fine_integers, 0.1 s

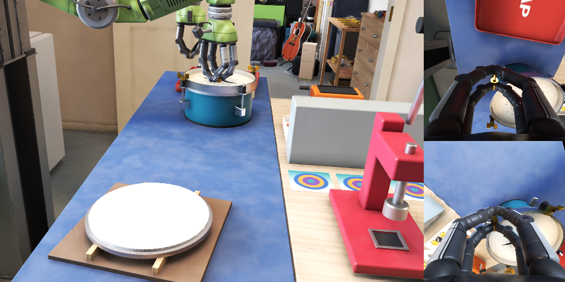R 567 -140 163, 1 1 -100, -80 60 0, 0, tips 18 -5 145, 18 4 145, -18 6 145, -18 -7 146. L 461 121 164, 1 0 -100, 100 4 1, 0, tips 19 5 145, 18 -4 145, -18 -6 147, -18 7 146. Base. Camera 630 -1253 459, -6 92 -40, 100 8 4
56672,-13952,16252,-14038,27993,39,0,1843,-474,14467,1842,416,14548,-1842,639,14528,-1842,-650,14571,46134,12113,16422,21762,22558,92,0,1850,480,14467,1842,-405,14521,-1842,-621,14651,-1842,665,14644,0,0,0

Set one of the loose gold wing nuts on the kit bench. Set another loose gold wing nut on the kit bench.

52483,-16087,15297,-14930,27632,29,0,1842,2460,12374,1842,-3751,11003,-1842,-3557,11130,-1842,3634,11092,43991,12633,16180,15913,27047,-21,0,1843,-2378,12377,1842,3682,10978,-1842,3897,10807,-1842,-3836,10811,-6,-7,-1
